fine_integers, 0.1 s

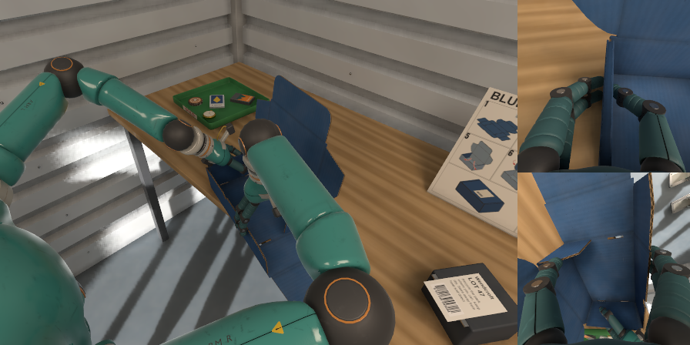R 547 -106 883, 18 4 -98, -91 39 -15, 124, tips 0 -71 146, 12 69 148, -12 72 147. L 660 109 842, 72 -16 -68, -22 -97 -1, 5, tips 0 15 144, 12 -7 146, -12 -7 145. Base. Camera 198 -435 1424, 52 55 -65, 73 -69 0
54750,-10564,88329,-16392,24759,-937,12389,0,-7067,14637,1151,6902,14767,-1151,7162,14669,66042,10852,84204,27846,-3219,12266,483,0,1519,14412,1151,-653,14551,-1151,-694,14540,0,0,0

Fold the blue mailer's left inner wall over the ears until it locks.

54813,-10643,88129,-16290,24835,-946,10081,0,-5667,14937,1151,6052,15018,-1151,5962,14969,66073,10843,84114,27851,-3224,12249,2,0,619,14112,1151,-154,14451,-1152,-257,14405,0,-5,0
